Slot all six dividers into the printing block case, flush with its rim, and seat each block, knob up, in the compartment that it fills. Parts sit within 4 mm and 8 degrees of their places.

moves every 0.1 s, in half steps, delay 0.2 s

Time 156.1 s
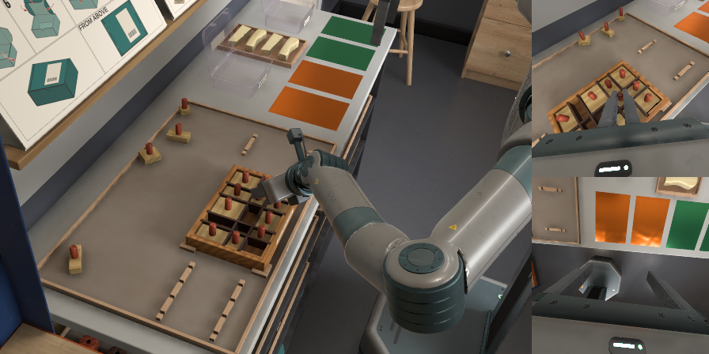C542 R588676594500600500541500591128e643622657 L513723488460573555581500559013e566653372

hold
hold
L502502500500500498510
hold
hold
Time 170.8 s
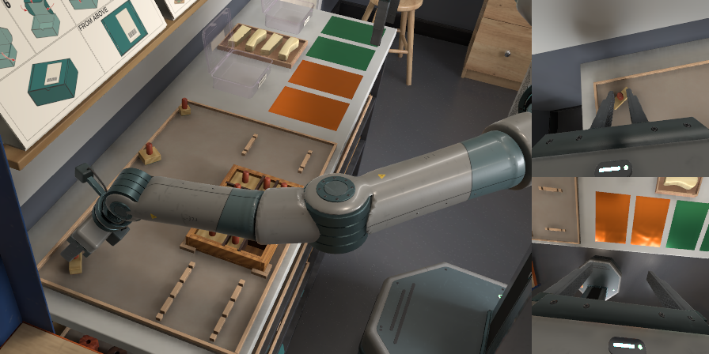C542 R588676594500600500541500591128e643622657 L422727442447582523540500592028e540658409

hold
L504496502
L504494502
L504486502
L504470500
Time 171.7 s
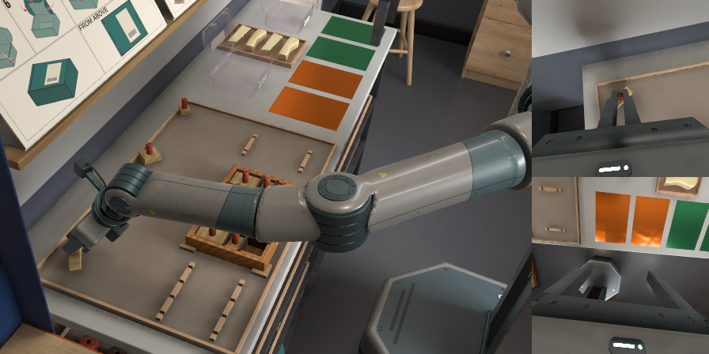C542 R588676594500600500541500591128e643622657 L422723442447582523540500592013e540655408

L583440532500462500500e531462443
Re496504498 L604464540500458500500e529484449
L617484545500456500500
L623492548500454500500
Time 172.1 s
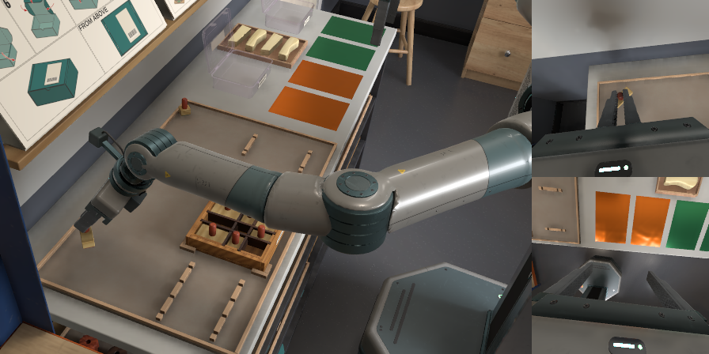C542 R588676594500600500541500591128e643622657 L430709445444582515526500597013e545646398

L625496548502452500500
L627498550502452498500
L627500548500452498500
L627500548500452498500e475498537
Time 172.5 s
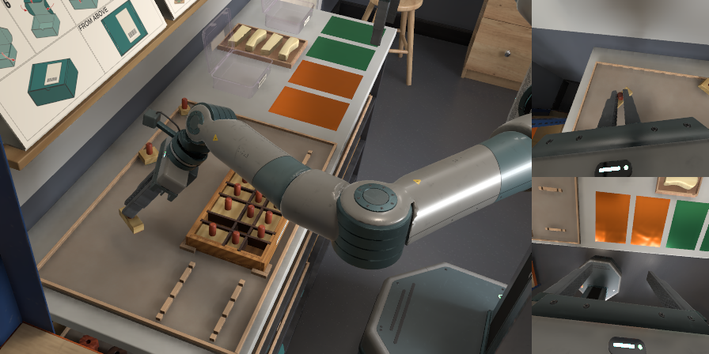C542 R588676594500600500541500591128e643623657 L452707453442581499498500600013e549645391

L627502550500452498500e469498549
L627506550500452498500e464492560
L613522543500458498500e464500564
L590542534498464498500
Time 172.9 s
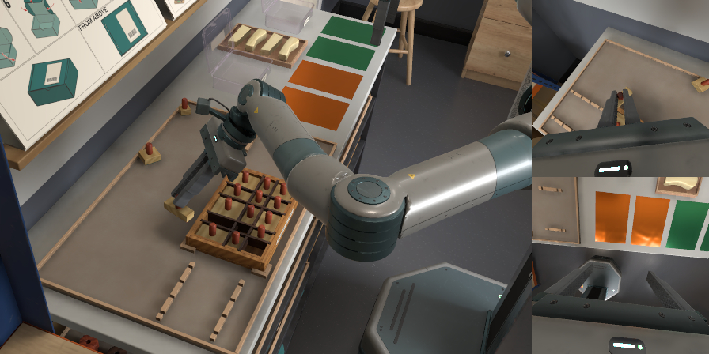C542 R588676594500600500541500591128e643623657 L474707461445581483469499595013e546645396

L560552520500476498500
L531546511500486498500
L512528503
L504514500
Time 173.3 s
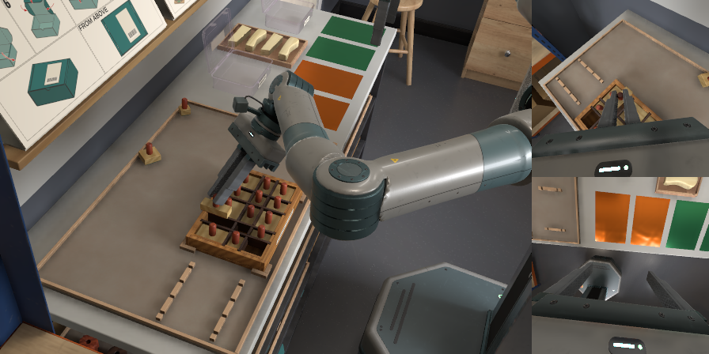C542 R588676594500600500541500591128e643622657 L491713468450581470448500585013e541646405

hold
hold
hold
hold
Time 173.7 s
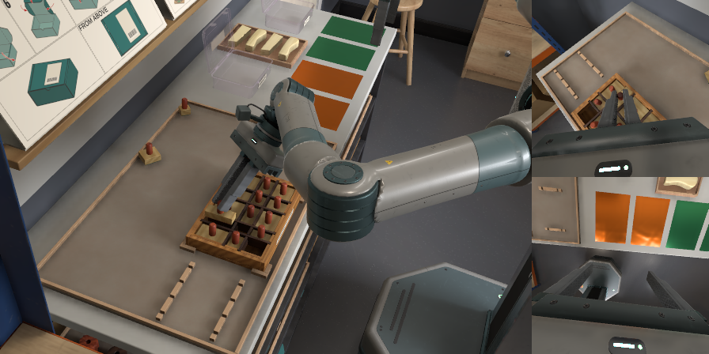C542 R588676594500600500541500591128e643622657 L492717468451582469446500584013e540648406

hold
hold
hold
L502498498
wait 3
L500500498500502500500
L500504496500504500500
L500508496
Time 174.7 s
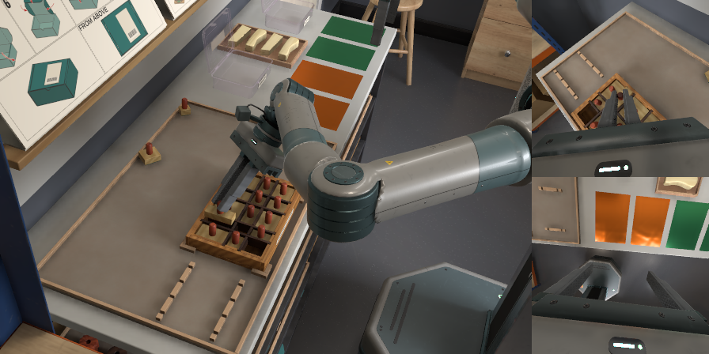C542 R588676594500600500541500591128e643622657 L492717468451582469446500584013e540648406

L500512498
L502518500
L502524500
L502528500
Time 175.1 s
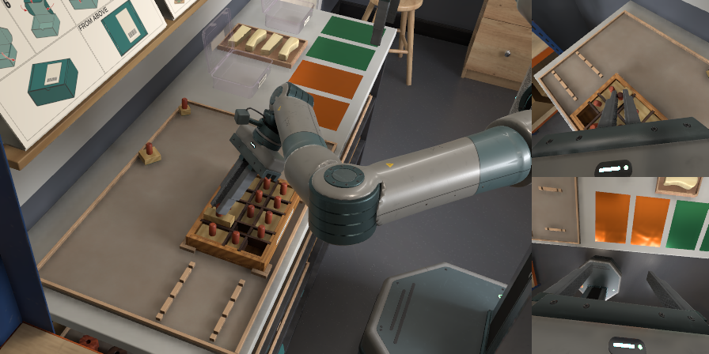C542 R588676594500600500541500591128e643622657 L492719467451582470448500585013e541649405

L502526500
L502520500
L502512500
L502506500
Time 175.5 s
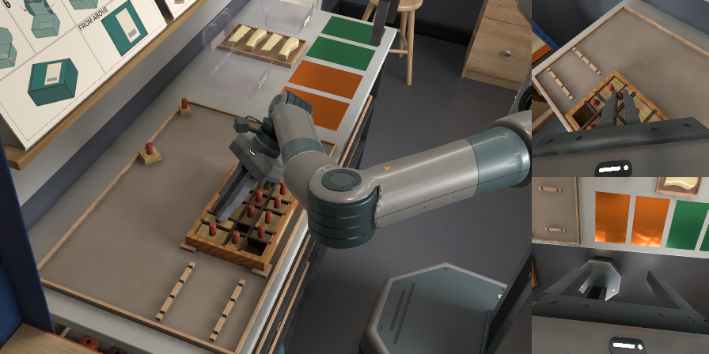C542 R588676594500600500541500591128e643622657 L492724467451582470448500585013e541652406

L502502500
hold
hold
L502502500500500500510
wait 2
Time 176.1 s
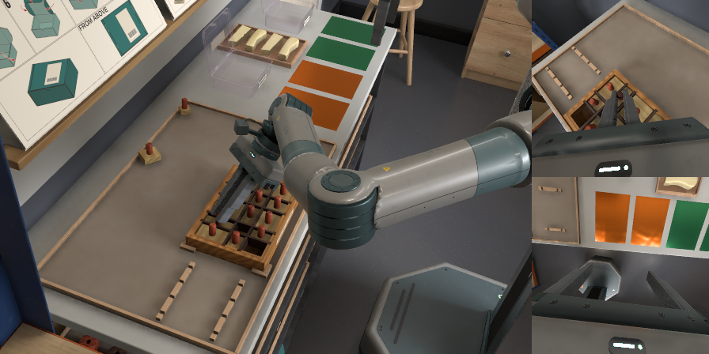C542 R588676594500600500541500591128e643622657 L492725467451582470448500585013e541653406

hold
L502490500e497490506
L502480500
L496462504500502500500
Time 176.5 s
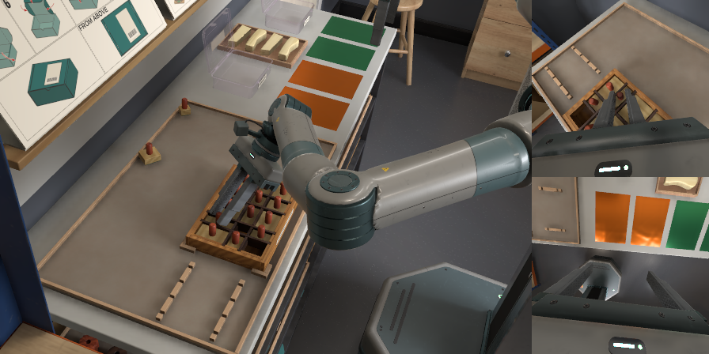C542 R588676594500600500541500591128e643622657 L492726467451582470448500585023e541653406

L491442513500506500500
L471438537500516500500
L450456567500532500500
L428478591500544500506e479484548
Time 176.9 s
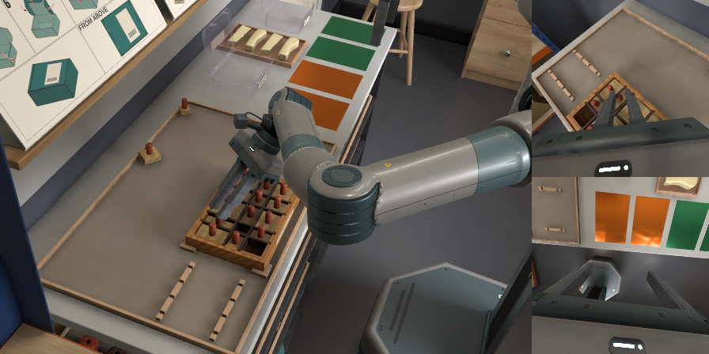C542 R588676594500600500541500591128e643622657 L491722468451582470448500586023e541649406

L420492604500550500500
L416496607500550502500
L418496606500552502500
L418496604500552502500e481504558
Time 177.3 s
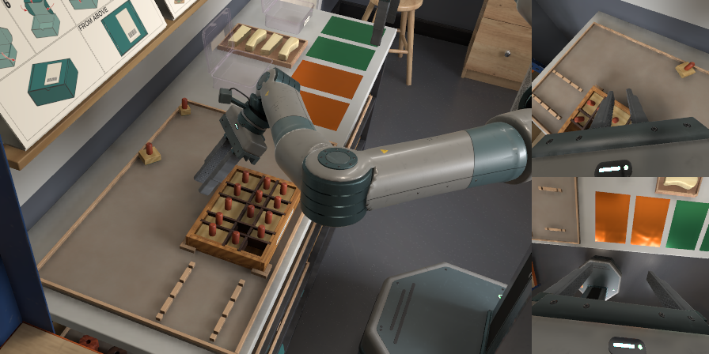C542 R588676594500600500541500591128e643623657 L480715483446582483470500595029e537646413

L418496606502552502500e482502562
L416496607502552502500e481502570
L418500606502552502500e483508574
L421506600500550502500e485514578
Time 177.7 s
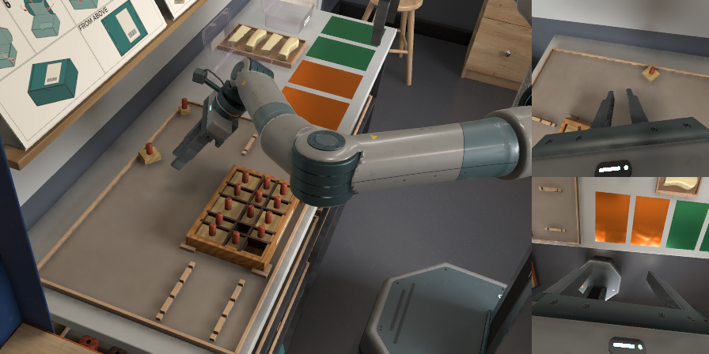C542 R588676594500600500541500591128e643622657 L464714502443582500501501600029e534646423

L430514589500544502500
L448524565500534502500
L470528539502522502500
L486522517
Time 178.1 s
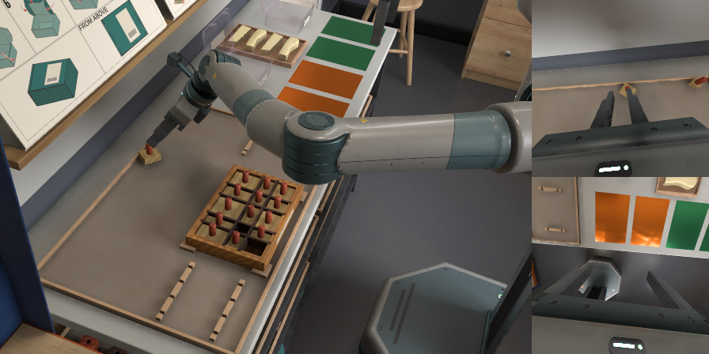C542 R588676594500600500541500591128e643622657 L450716520446582517531501595029e531648437

hold
hold
hold
L504510500
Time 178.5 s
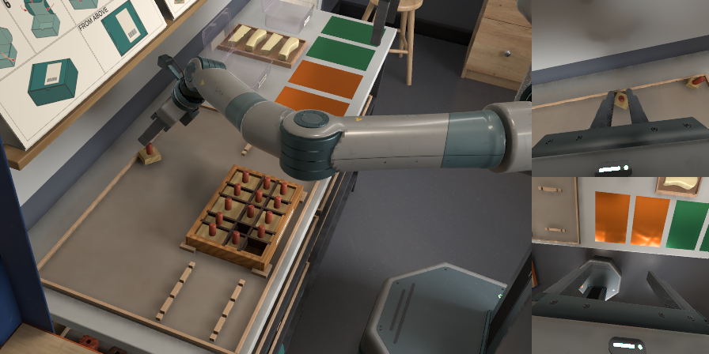C542 R588676594500600500541500591128e643622657 L446720525447582523540500592029e531651441

L504522498
L504532498
L502530498
L504524500
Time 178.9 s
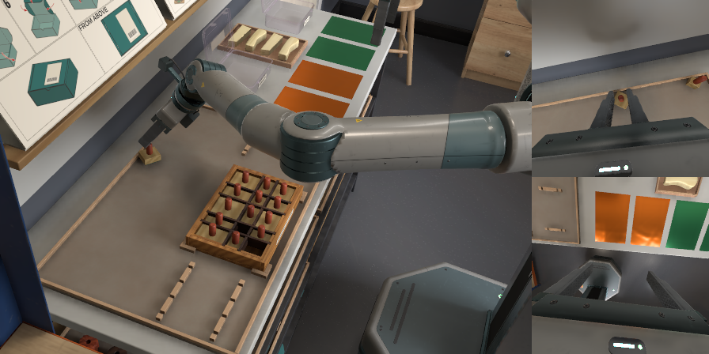C542 R588676594500600500541500591128e643622657 L446722525447582523540500592029e531652441

L504512500
hold
L502500500
hold
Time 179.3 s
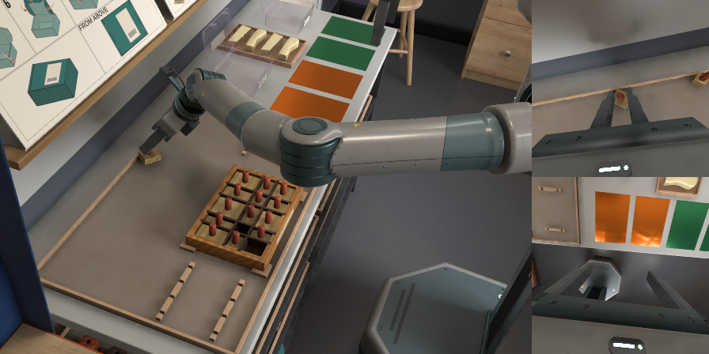C542 R588676594500600500541500591128e643622657 L446727525447582523540500592029e531655442

L502498500500500500471
hold
hold
hold
L502496498
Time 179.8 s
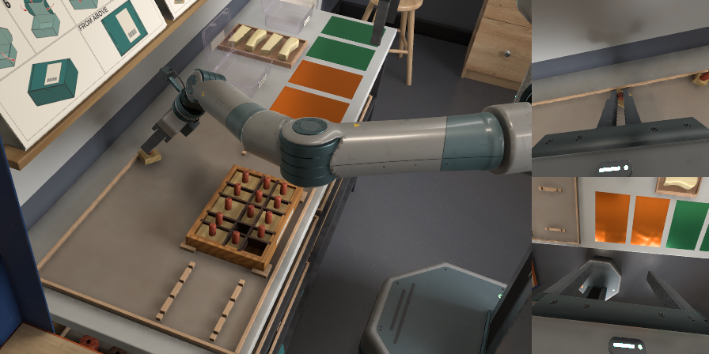C542 R588676594500600500541500591128e643622657 L446727525447582523540500592014e531655442

L502486498
L502472498
L502448500e498472500
L504424498500502500500e496458498
L513402489500508500500
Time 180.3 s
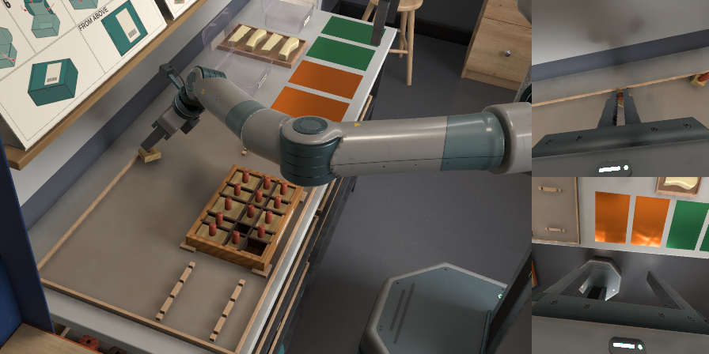C542 R588676594500600500541500591128e643622657 L446724525447582523540500592013e531654442

L526394473500516500500
L549420447500524500500
L569454423500530498500
L584484408500532498500e538494368
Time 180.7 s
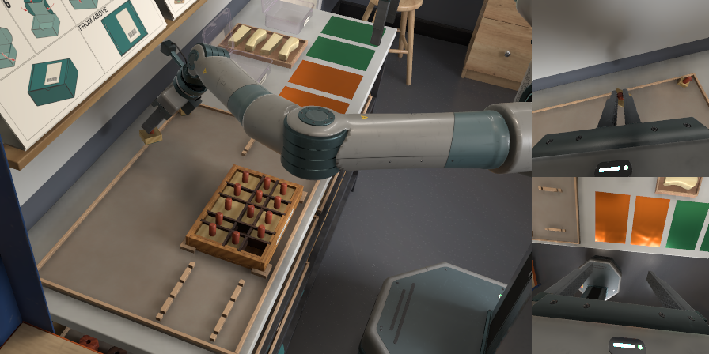C542 R588676594500600500541500591128e643622657 L449708523448582526545500589013e531646436

L587494403500534498500e547496365
L591500403500534498500e552502372
L591500405500534498500e559506378
L591502405500534500500e563506383
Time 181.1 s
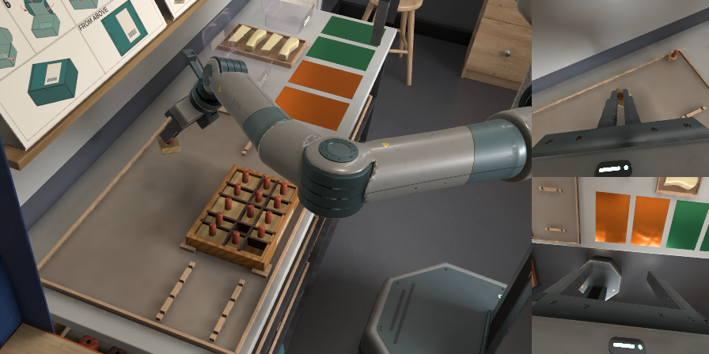C542 R588676594500600500541500591128e643622657 L463704506454582536562500578013e537643413

L589500403500536500500
L591502403500536498500
L591500403500536498500
L591500405500534498500
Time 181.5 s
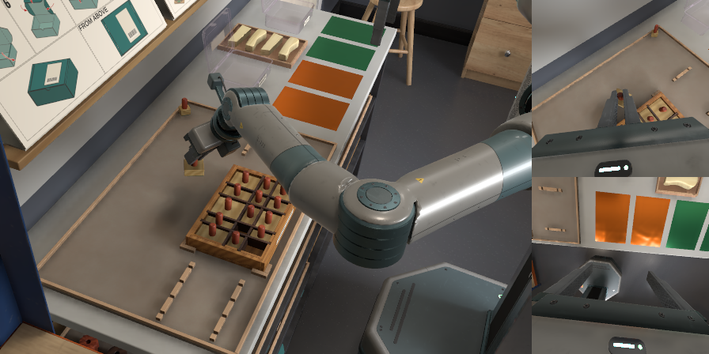C542 R588676594500600500541500591128e643622657 L478704489463582544577501564013e549644391

L589500405500534500500
L589500405500534498500
L591502405500536498500
L589506405500536498500
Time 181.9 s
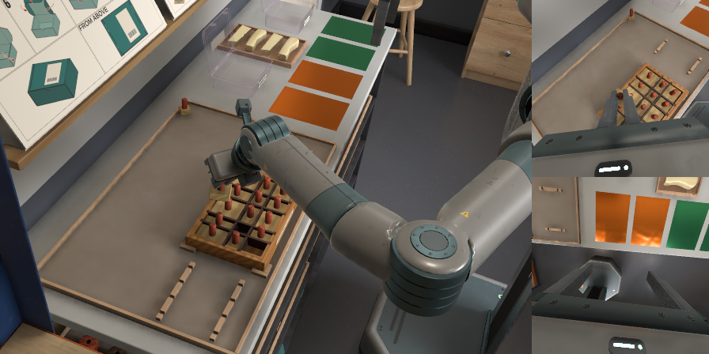C542 R588676594500600500541500591128e643622657 L494704472473582551589501546013e564645373

L584518412500534500500
L560542436500524500500
L535562465500514500500
L513562489
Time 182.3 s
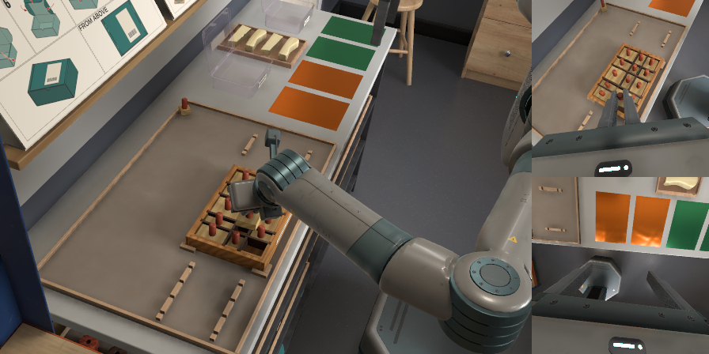C542 R588676594500600500541500591128e643622657 L509706455484582556596500526013e580645361

L504546498498502498500
L502522502
hold
hold
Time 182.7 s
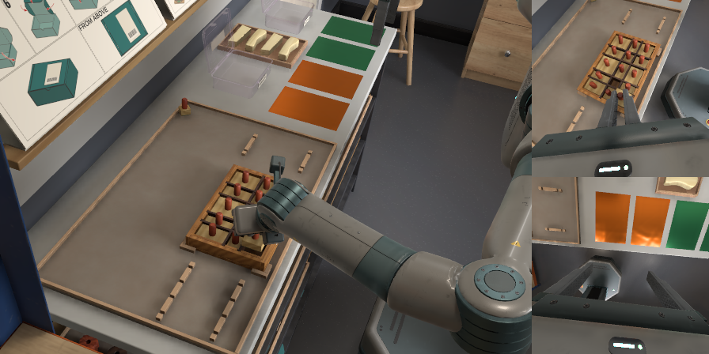C542 R588676594500600500541500591128e643622657 L511716452487582556597500522013e583646359

L502498500500500502500
hold
hold
hold
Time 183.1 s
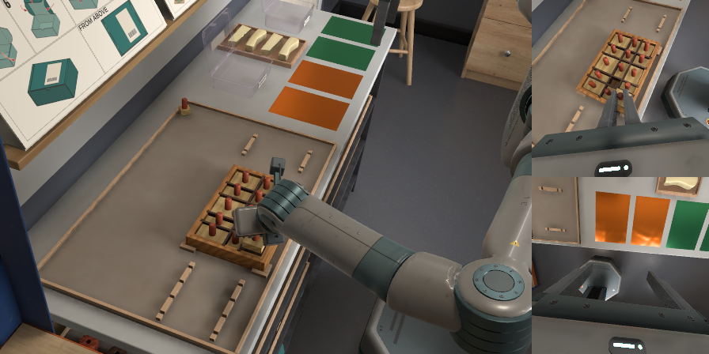C542 R588676594500600500541500591128e643622657 L511717452487582556597500522013e583646359

L502498502
L500502504
L500506504
L502512502
L502518502
L504522502
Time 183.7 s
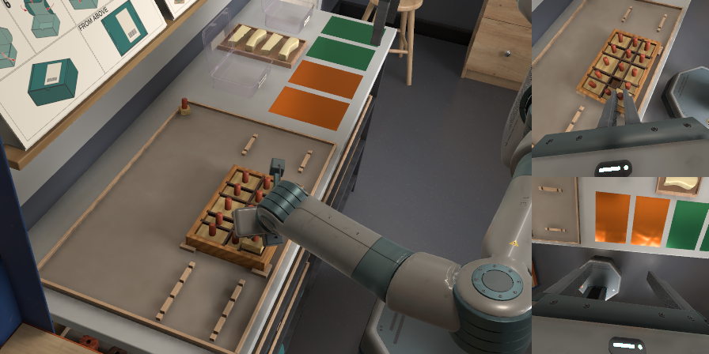C542 R588676594500600500541500591128e643622657 L511718452487582556597500522013e583646359

L504526502
L502526500
L502520500
L502512502
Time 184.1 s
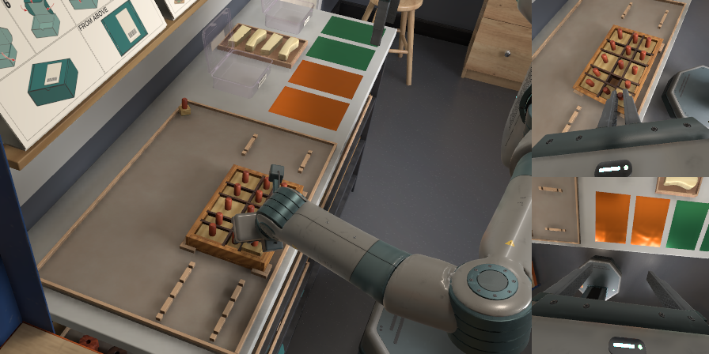C542 R588676594500600500541500591128e643622657 L511722452487582556597500522013e582647360

L502504502
hold
hold
L502502502500502500510
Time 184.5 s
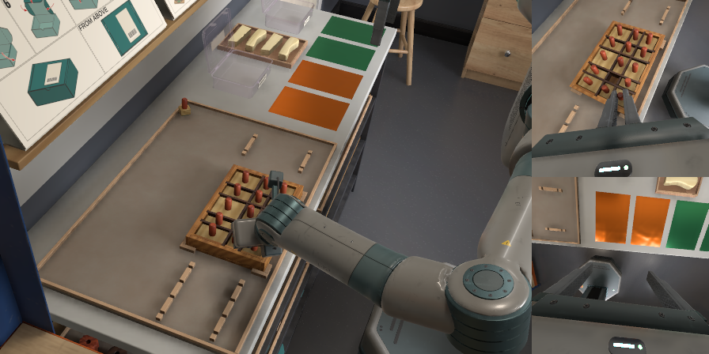C542 R588676594500600500541500591128e643622657 L511725452487582556597500522013e581647360

hold
hold
hold
L502494500
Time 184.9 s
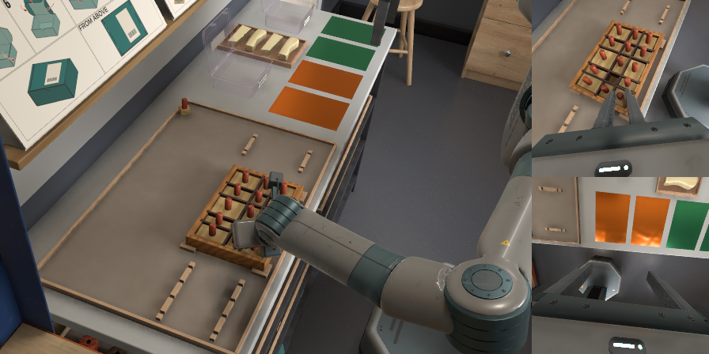C542 R588676594500600500541500591128e643622657 L511726453488582556598500522023e581648360

L502484500
L502472502
L499450510500498500500
L492438525
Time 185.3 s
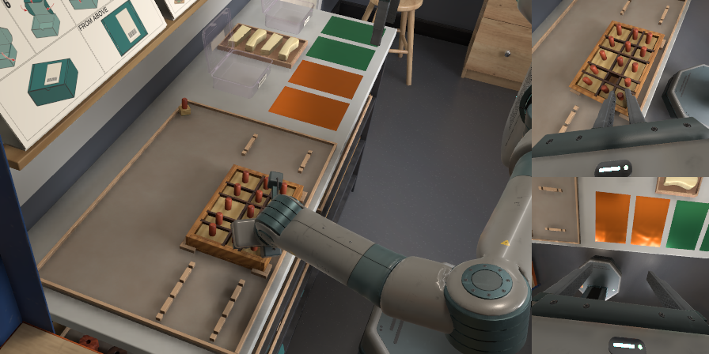C542 R588676594500600500541500591128e643622657 L511725452488582556598500521023e581648360

L478446560502494500500
Re500502500 L465466596502492500506e432500547
L455484619504488502500e414502563
L452492623504488502500e410502571
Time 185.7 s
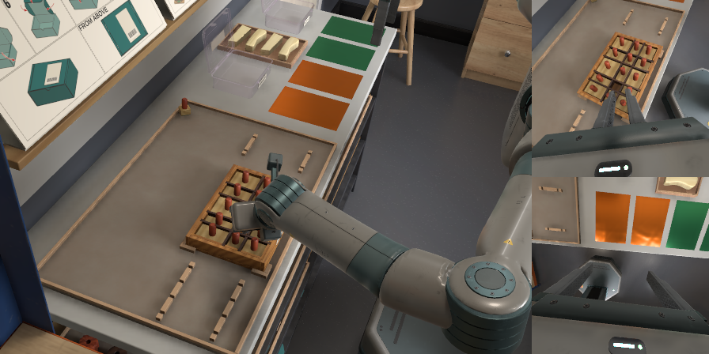C542 R588676594500600500541500591128e643622657 L509716457487582556597500523023e580647361

L452496623504488502500e411506579
L454496623504488502500e413502583
L452496625504488504500
L452496625504488504500
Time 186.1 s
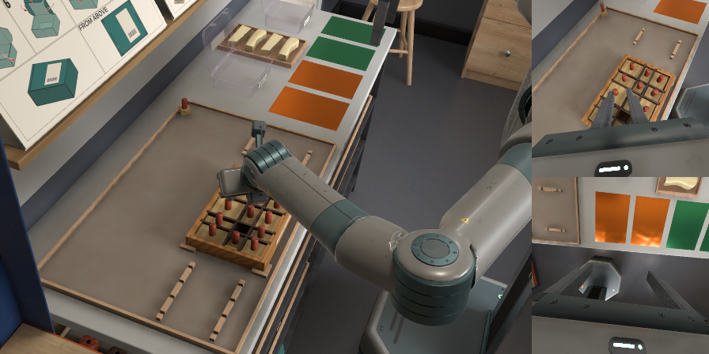C542 R588676594500600500541500591128e643622657 L501714478483580557595499530029e564647373

L452496625504488504500
L454496623504488504500
L454496623504488504500
L452496623504488504500e439506614
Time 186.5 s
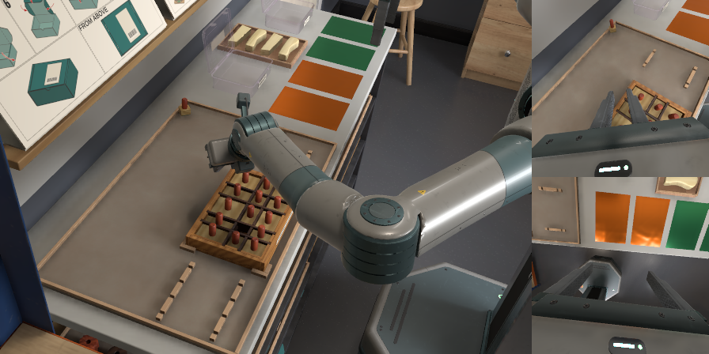C542 R588676594500600500541500591128e643622657 L492714501478579557593500537029e550648390

L452498623504486502500e443502620
L452498623504486504500
L452498623504488504500
L451496621502488504500
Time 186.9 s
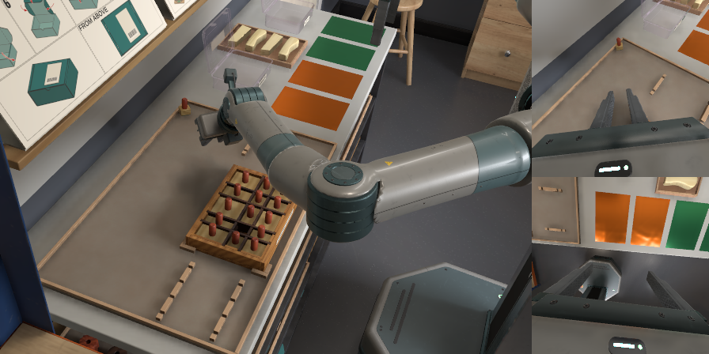C542 R588676594500600500541500591128e643622657 L483714523473577557590499544029e539649409

L451496621502488504500
L451496621504486504500
L451500621504486504500e485510638
L453502619504488504500
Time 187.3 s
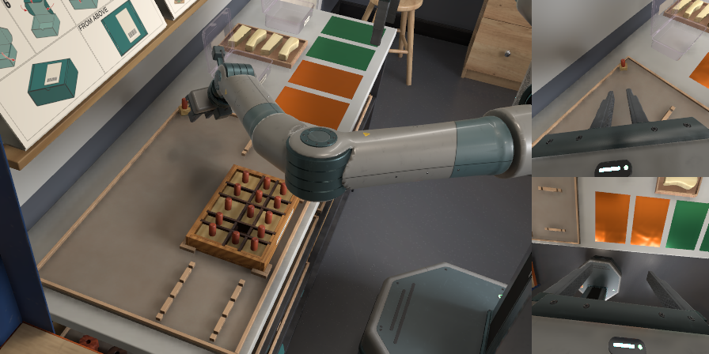C542 R588676594500600500541500591128e643622657 L474714546467576557587500550029e532650431

L456510607502488504500
L464520588502490504500
L475526557
L487526527
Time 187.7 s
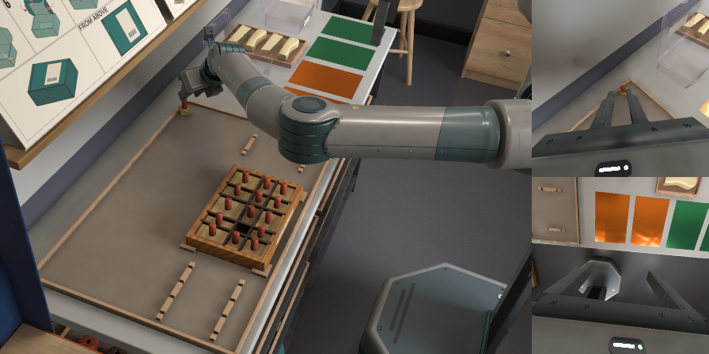C542 R588676594500600500541500591128e643622657 L465715568463574556583499556029e531652455

L495516507
hold
L502500498
hold
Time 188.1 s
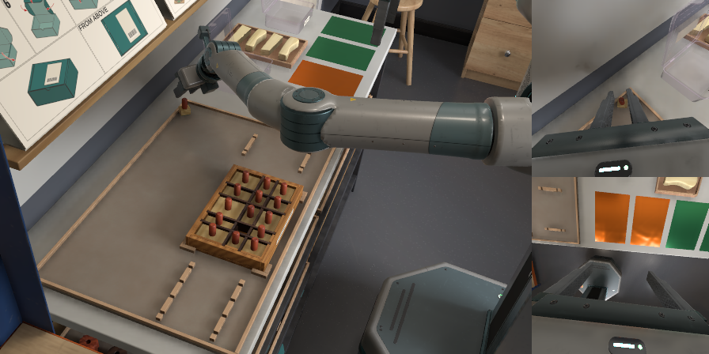C542 R588676594500600500541500591128e643622657 L462720576460573555581500559029e532656466

L502500498500498500500
hold
hold
hold
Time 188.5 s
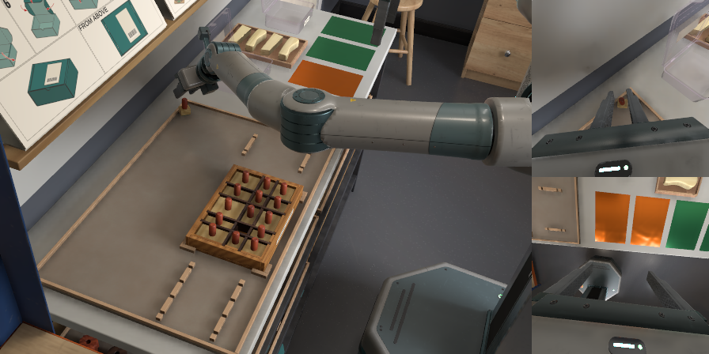C542 R588676594500600500541500591128e644622657 L462720576460573555581500559029e532656466

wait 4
L504496496
hold
hold
L502498498
